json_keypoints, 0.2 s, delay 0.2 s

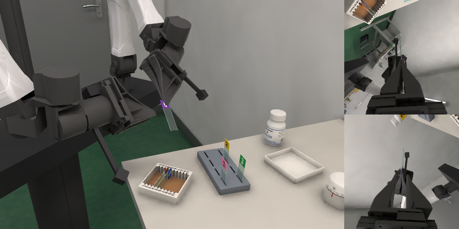R 412 -16 174, 18 98 -4, -75 12 -65, 22. L 410 58 181, 29 -93 -23, 77 9 63, 0. Camera 760 -473 457, -48 76 -44, 84 54 1
{"right": {"points": [389.4, -133.7, 178.3, 427.3, -18.2, 187.4, 395.8, -13.4, 160.1]}, "left": {"points": [374.7, 169.8, 208.4, 417.8, 59.3, 187.6, 402.3, 57.4, 175.0]}}

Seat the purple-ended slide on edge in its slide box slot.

{"right": {"points": [396.7, -129.2, 173.0, 425.5, -11.1, 181.0, 393.2, -8.8, 154.4]}, "left": {"points": [375.0, 169.7, 208.0, 418.0, 59.2, 187.2, 402.6, 57.4, 174.5]}}
